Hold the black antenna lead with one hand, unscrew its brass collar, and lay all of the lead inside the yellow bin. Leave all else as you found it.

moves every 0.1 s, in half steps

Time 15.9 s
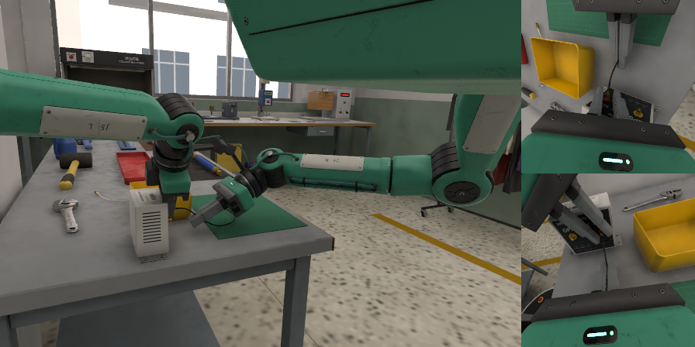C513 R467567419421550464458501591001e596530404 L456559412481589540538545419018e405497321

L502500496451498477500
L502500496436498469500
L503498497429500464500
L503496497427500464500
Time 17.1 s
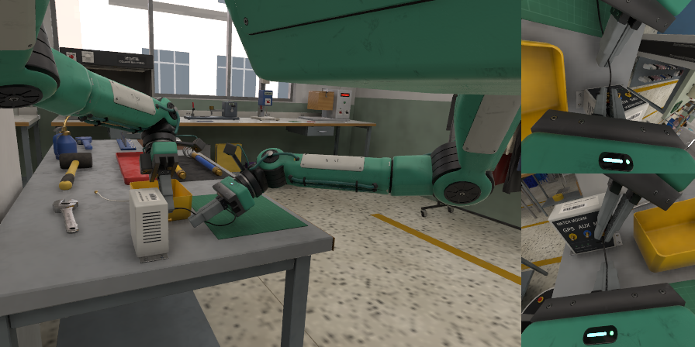C513 R467567419421550464458501591001e597530404 L457559412523584451536445424007e427491350

L496502498550500525500e433508439
L496502498564500531500
L496502498569500534500
L496502498571500536500
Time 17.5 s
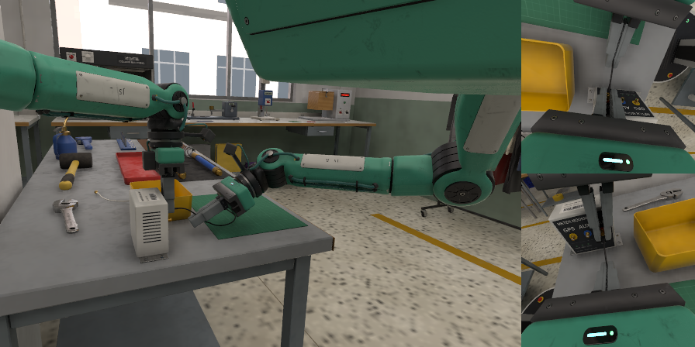C513 R467567419421550464458501591001e596530404 L456559412500600498543498410007e412491336

L496500498569500534500
L496500498565500530500e474522439
L496500498557500527511
L497498497535500517500
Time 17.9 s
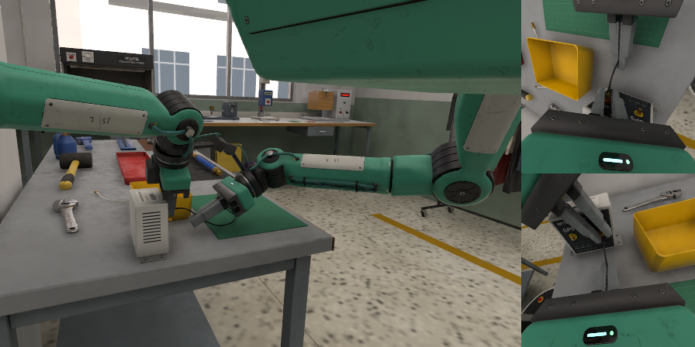C513 R467567419421550464458501591001e596530404 L456559413480588542538547420018e405495323

hold
hold
L501500499494498497500
L500500497475498488500
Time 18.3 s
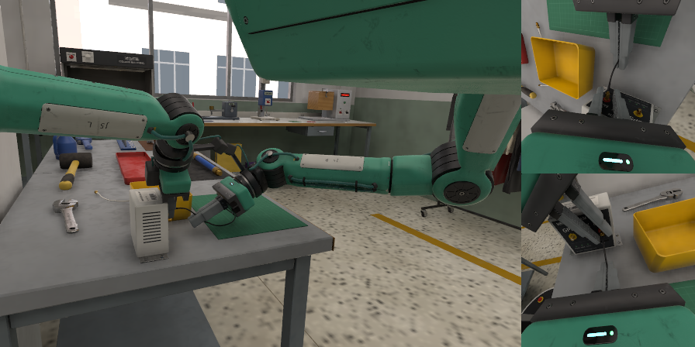C513 R467567419421550464458501591001e596530404 L456559412480589541539545420018e405496322

L500500494451500477500
L502500496436500469500
L503498497429500464500
L503496497427500464500
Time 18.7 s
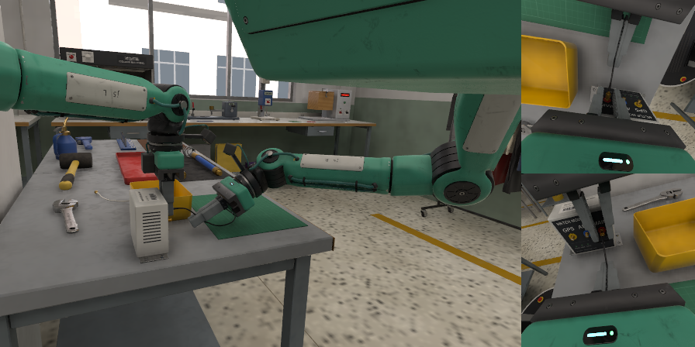C513 R467567419421550464458501591001e596530404 L456559412502600494543494410018e409491333

L506496495427500464500
L506496495431500466500
L504494496440498470482
L502496496465498483500
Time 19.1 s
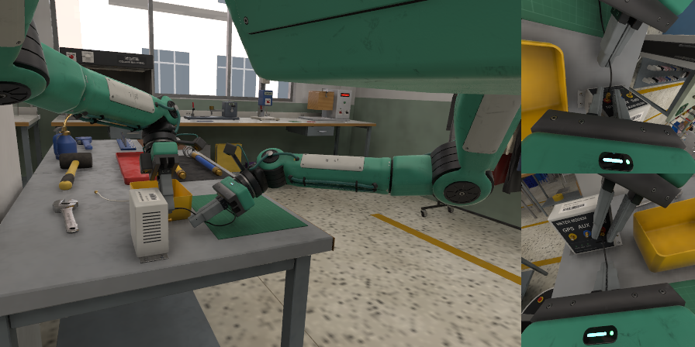C513 R467567419421550464458501591001e596530404 L457559412524583450536444425009e425490349

L500498494489500494500
hold
hold
hold
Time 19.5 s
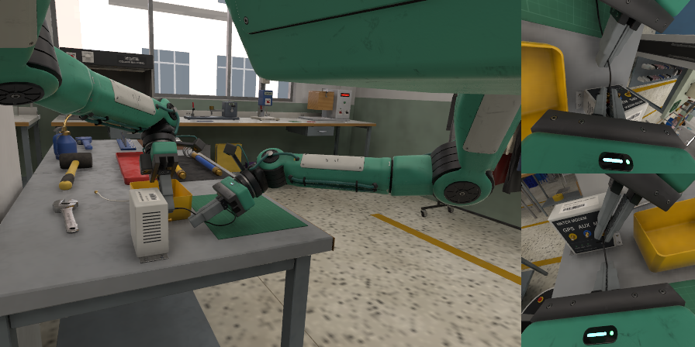C513 R467567419421550464458501591001e596530404 L457559412525582448535442426007e427490351

L497502497525500515500
L496502498551500526500e428506436
L496502498567500531500
L493502498569500534500
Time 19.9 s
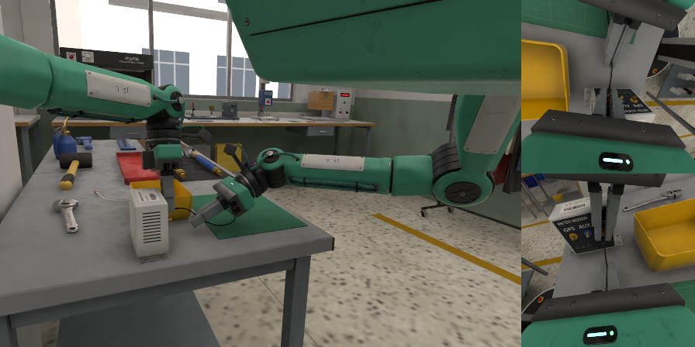C513 R467567418421550464458500591001e596531404 L457559412508598484542482411007e415490340

L493502498571500536500
L493500498571500536500
L494500497567500531500e473522441
L494500497557500527511
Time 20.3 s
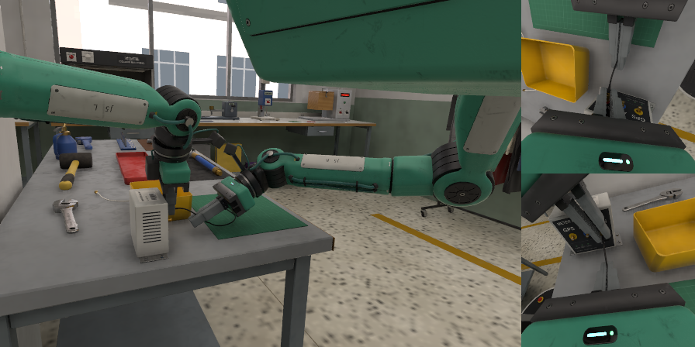C513 R467567419421550464458501591001e596531404 L456559413484592535539538416007e405492326

L496498496535498517500
hold
hold
L501498499494500497500
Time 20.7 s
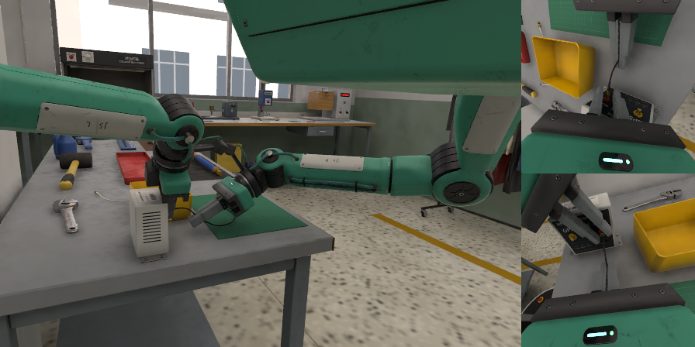C513 R467567419421550464458501591001e596531404 L456559412479588543538548421018e404495322

L501500499475500488500
L502500496451500477500
L502500496436500469500
L503498497429500464500
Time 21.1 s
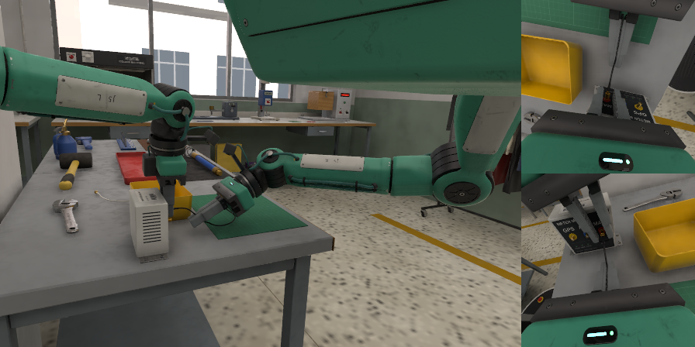C513 R467567419421550464458501591001e596531404 L456560412495600508543509410018e406491330

L504496496427500464500
L506494495428500463500
L506496495432498464500
L504496496440498470482
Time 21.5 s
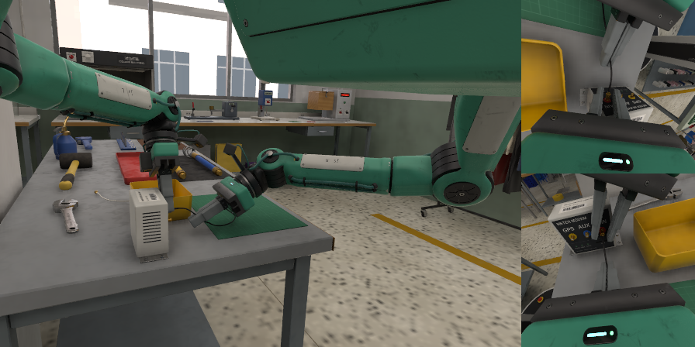C513 R467567419421550464458501591001e597531404 L457559412521588457538452421017e419489345

L502496496465500483500
hold
L500498497500500500500
L499498499506500503500
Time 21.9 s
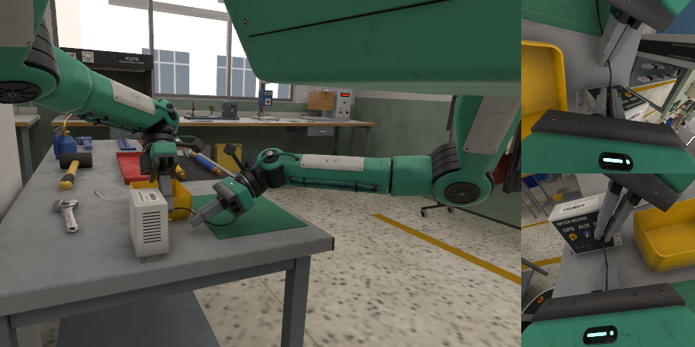C513 R467567419421550464458501591001e597531404 L457559411525582448535442426007e427490351

L499500499526500514500
L497500500550500525500
L497500500564500531500e425500427
L496500498569500534500
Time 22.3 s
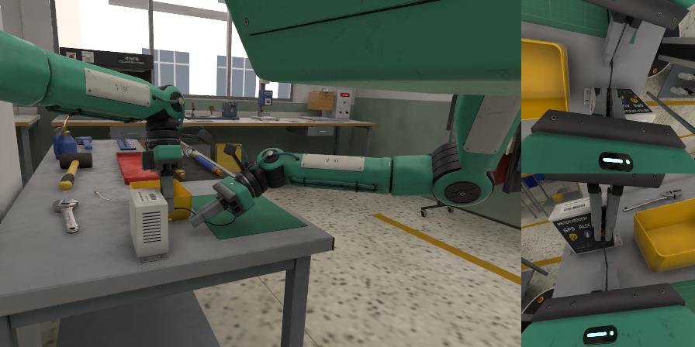C513 R467567418421550464458501591001e597530404 L456559412507598484542482411007e414489341

L496500498571500536500
L496500498569500534500
L496498498564500531500
L497498497557500527511
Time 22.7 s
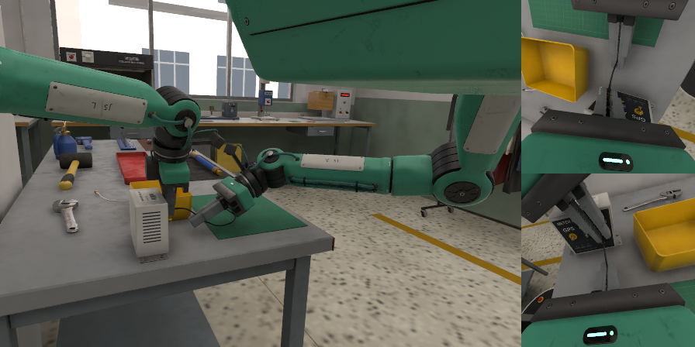C513 R467567419421550464458501591001e596530404 L456559413483592535539539417011e404490327

L499498496533500516500
L500498494510500505500
hold
L500500500496498498500
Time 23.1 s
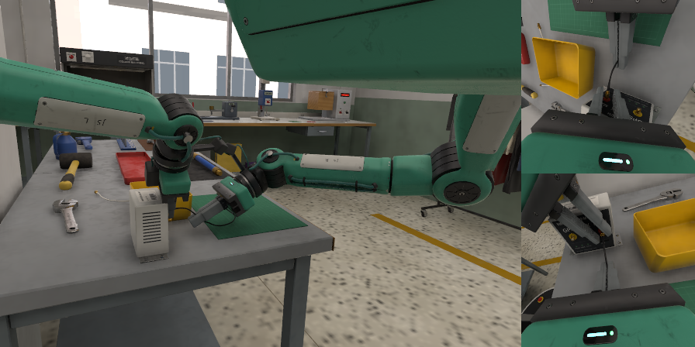C513 R467567419421550464458501591001e596530404 L456559412479588543538548421018e403492323

L501500499475498488500
L502500496451500477500
L500500497436500469500e523480552
L503498497428500466500
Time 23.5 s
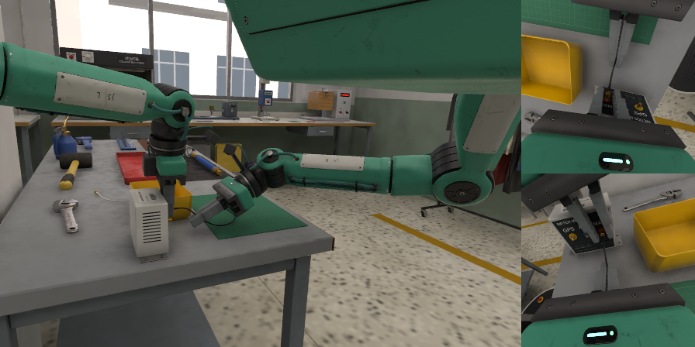C513 R467567419421550464458501591001e596530404 L456560412496600508543509410018e406489330

L504498496425500463500
L506496495428498463500
L505494493434498466500
L503494494440500470482
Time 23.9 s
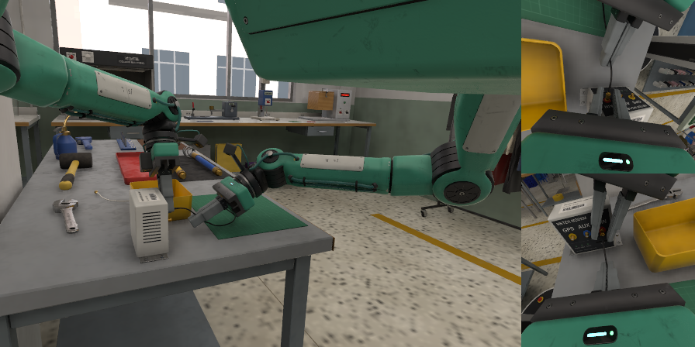C513 R467567419421550464458501591001e596530404 L456559411521588457538453421018e419488346

L503496497464500481500
hold
hold
L499500496506500503500
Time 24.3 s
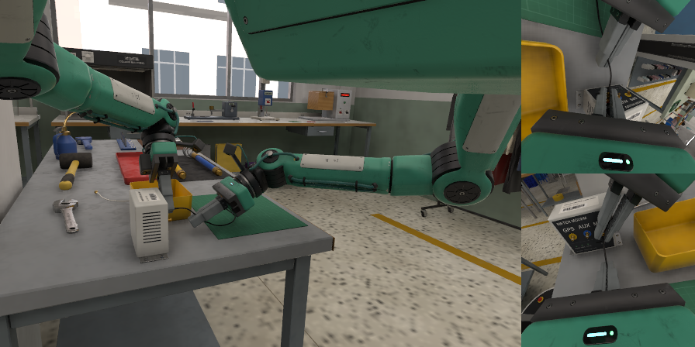C513 R467567419421550464458501591001e596530404 L457559411525582448535442426007e427488352

L497500497526500514500
L497502500548500526500
L496502498565500533500e423500427
L496502498569500534500
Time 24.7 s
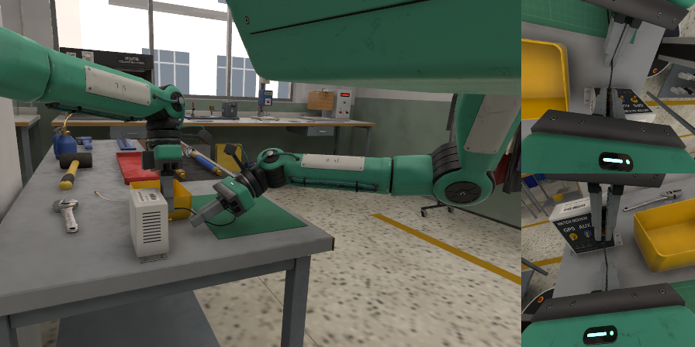C513 R467567418421550464458500591001e596530404 L457559412507598484542482411007e414487341

L496500498572500534500
L496500498569500534500
L496500498565500533500
L497498497557500527511
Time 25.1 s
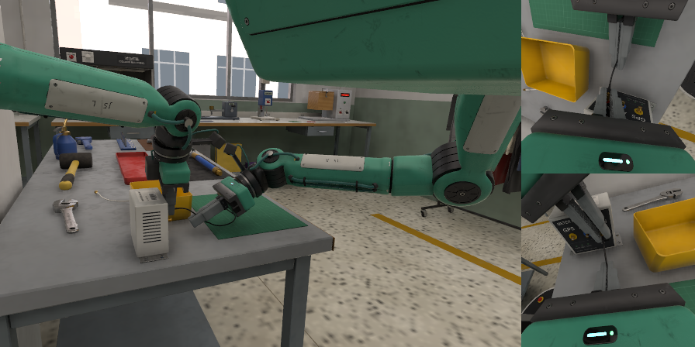C513 R467567419421550464458501591001e596530404 L456559413483592535539539417011e404489328

L499498496533500516500
hold
hold
L500500497496498498500
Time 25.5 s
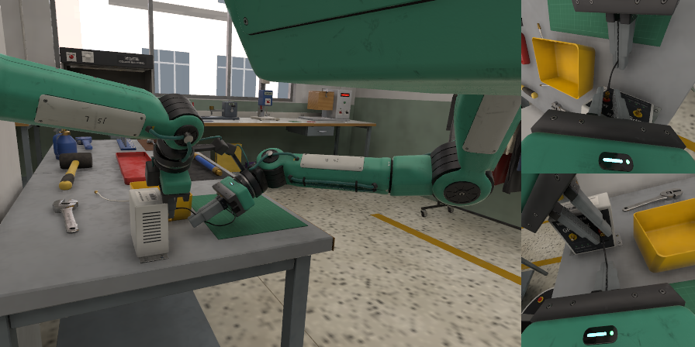C513 R467567419421550464458501591001e596530404 L456559412479588543538548421018e403491325

L500500497475498488500
L500500497451500477500
L500498497436500469500
L503498497429500464500
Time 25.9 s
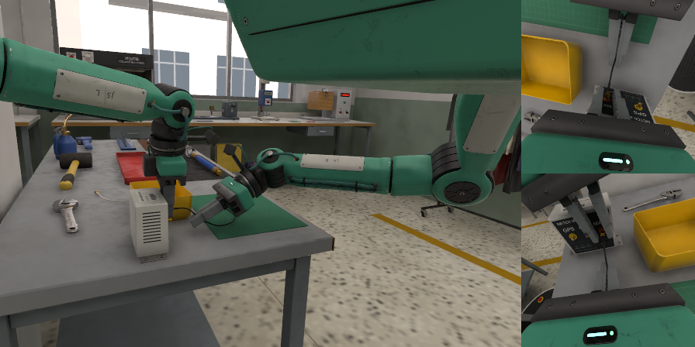C513 R467567419421550464458501591001e596530404 L456559412495600508543509410018e405487331

L504496496427498464500
L506496495427498464500
L504496496432500464500
L504496496442500469482
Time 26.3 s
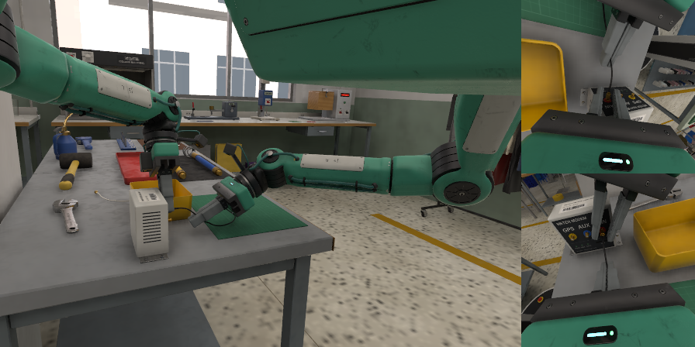C513 R467567419421550464458501591001e596530404 L456559412521588457538452421018e419487346

L503496494465500483500
L502496496487500495500
R500498497
L499498499506500503500
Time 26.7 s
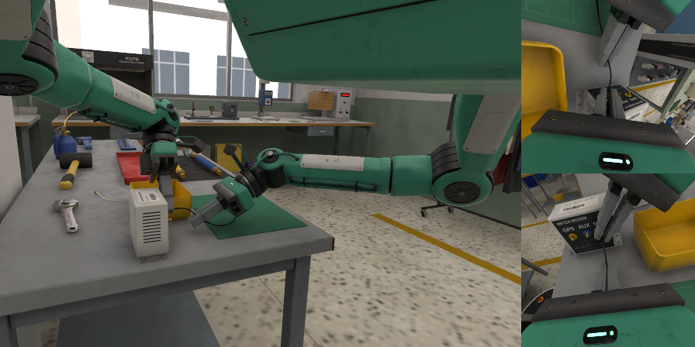C513 R467567419421550463458501591001e597530404 L457559411525582448535442426007e426487352

L499500499526500514500e462500470
L497500500550500525500
L496500498565500530500
L496500498569500534500
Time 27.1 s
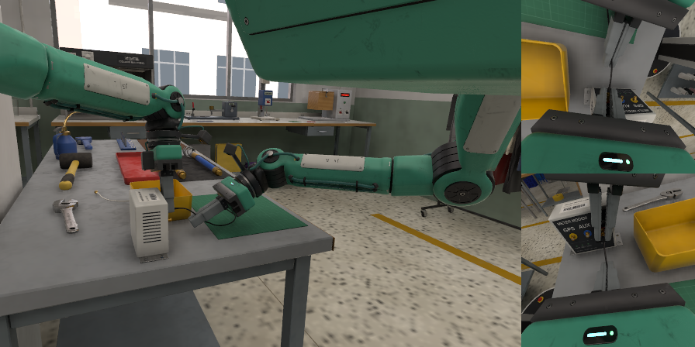C513 R467567419421550464458501591001e597530404 L457559412507598484542482411007e413486341

L496500498571498536500e445500434
L496498498569500534500
L496498498564500531500
L497498497557500527511
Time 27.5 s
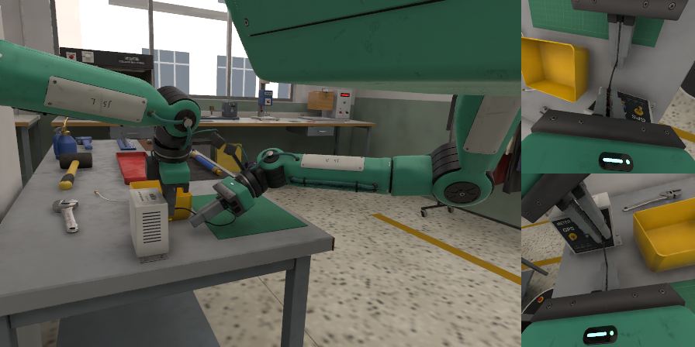C513 R467567419421550464458501591001e597531404 L456559413483592535539539417007e404487329

L499496496533500516500
L500498494510500505500
hold
L499502499500498500500
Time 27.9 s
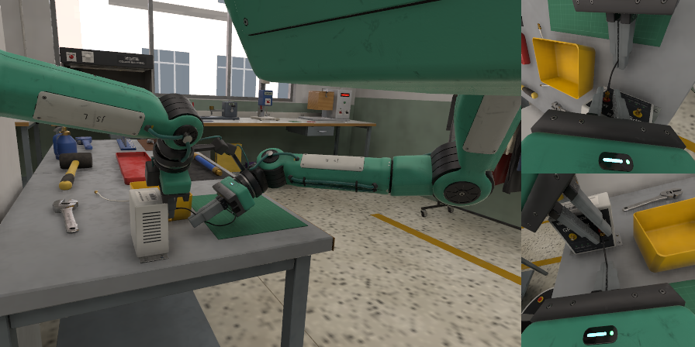C513 R467567419421550464458501591001e596530404 L456559412479588544538548421018e403489325

hold
L500498497500500500500
hold
hold
L500500497475500488500
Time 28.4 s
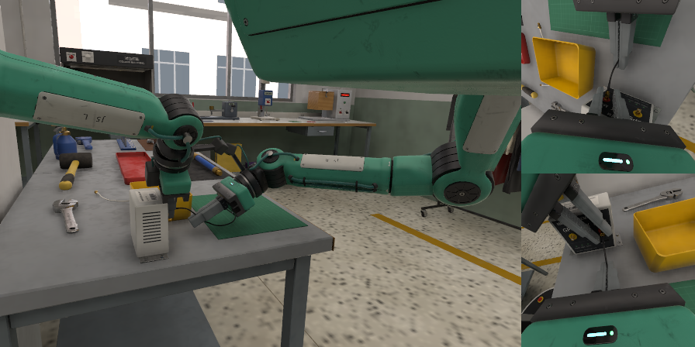C513 R467567419421550464458501591001e596530404 L456559412480589542538546420018e403489325

L500502497449500476500
L503498500433500469500
L506498497429498464500
L504496496428498463500
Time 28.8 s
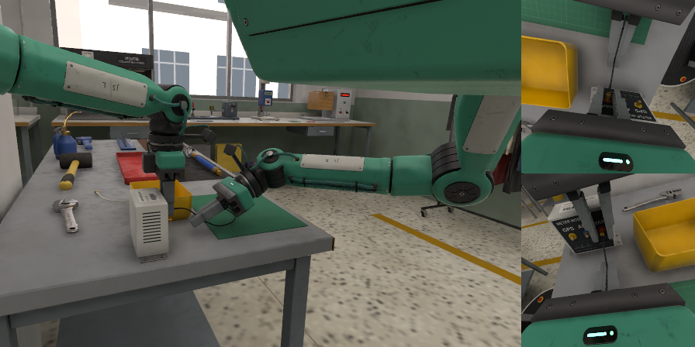C513 R467567419421550464458501591001e596530404 L456560412502600494544494410018e407484336

L505496493428500463500
L505494493431500466500
L504494496440500470482
L503496497465500483500
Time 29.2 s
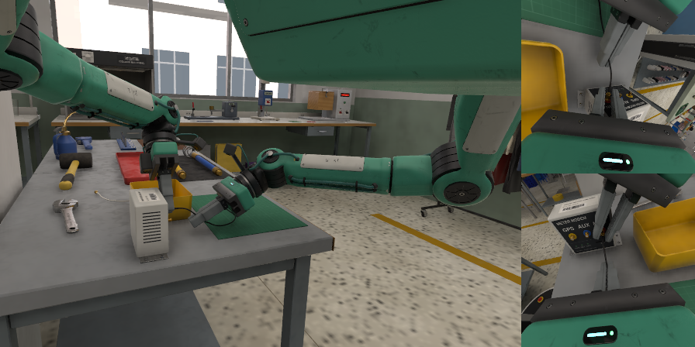C513 R467567419421550464458501591001e597530404 L457559411524583449536444425008e423486350

L502498496489500494500
hold
L499500496506500503500
L499500499526500514500
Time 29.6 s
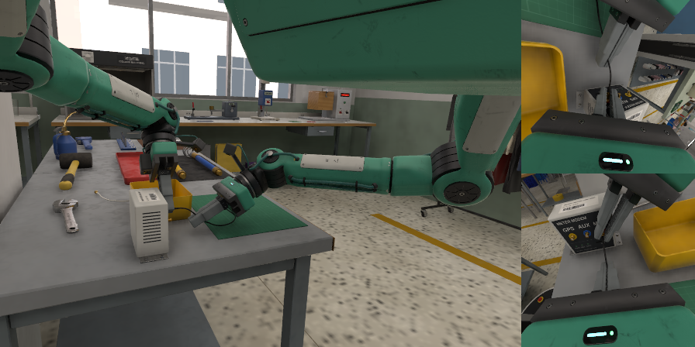C513 R467567419421550463458501591001e597530404 L457559411523584450536445424007e425486352

L497502500548498526500e430492445
L497502500565498533500
L496502501569500534500
L496502501572500534500e443496435
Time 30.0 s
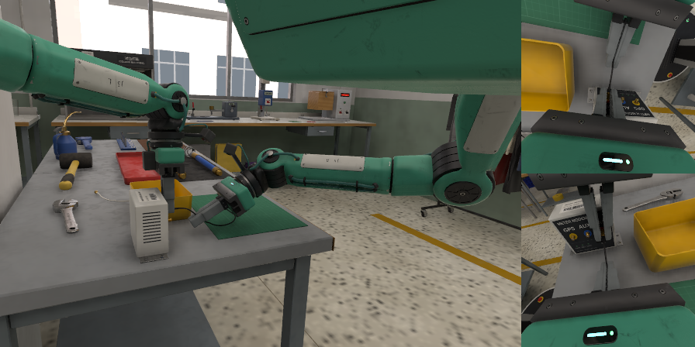C513 R467567418421550464458500591001e597530404 L457559412501600497543497410007e410483339

L496500501569500534500
L497500500567500531500
L497500500557500527511
L499498499535500517500
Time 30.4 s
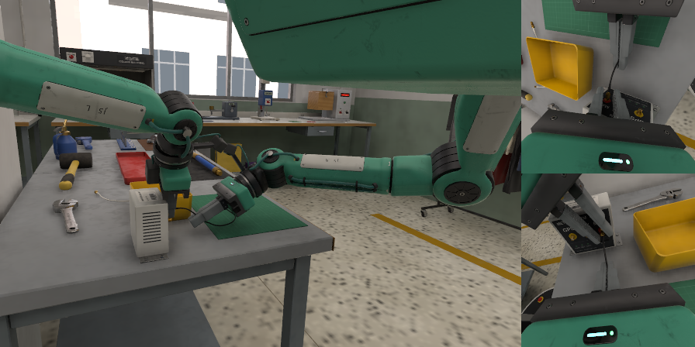C513 R467567419421550464458501591001e596530404 L456559413480589542538546420018e403486328

L500498497513500505500
hold
L500500497494500497500
L500500497474500489500
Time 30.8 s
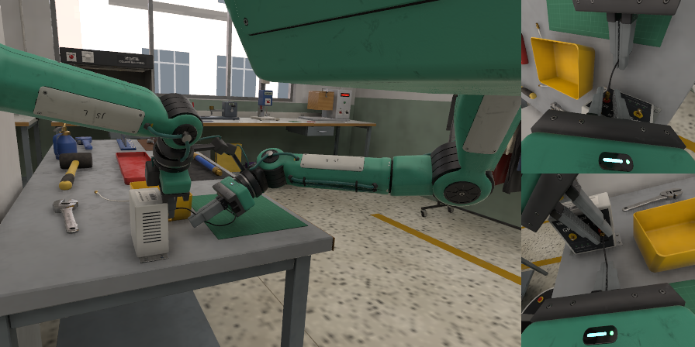C513 R467567419421550464458501591001e596530404 L456559412481589541538545419018e402487327

L500500497451498477500
L503498497436498469500e523482546
L503498494429500464500
L505496493425500463500
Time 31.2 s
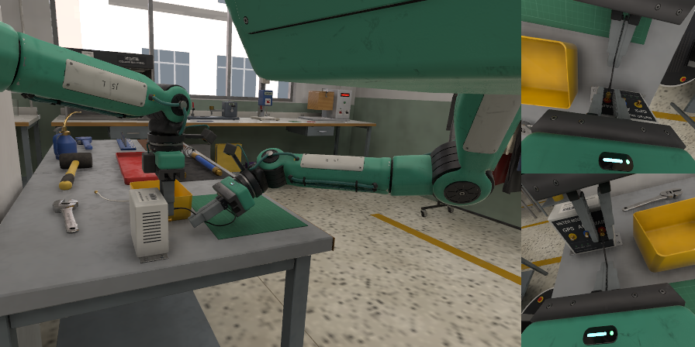C513 R467567419421550464458501591001e596530404 L456560412502600494543493410018e407483336

L503496494427500464500
L504496496434500466500
L506496495442498469482
L503496494464498481500
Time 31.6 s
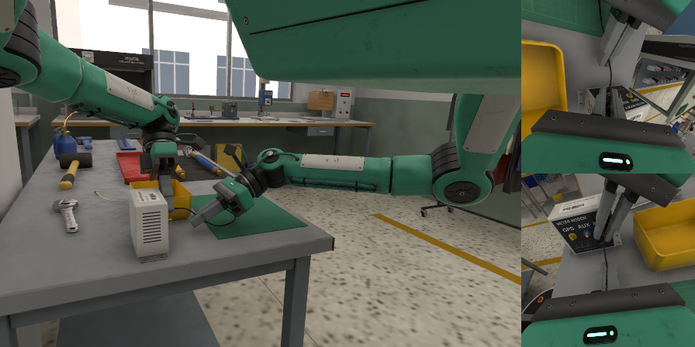C513 R467567419421550464458501591001e596530404 L457559411525583450536444425008e423485351

L502498496487500495500
L500498497
L499498499507500505500
L499500499526500514500
